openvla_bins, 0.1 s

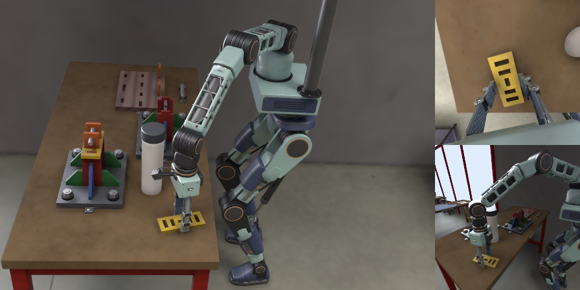R -109 222 1553, -11 82 57, -34 -56 75, 57. Base. Camera 1839, 10 -82 -56

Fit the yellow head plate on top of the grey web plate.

132 118 132 128 125 125 85 128 128 128
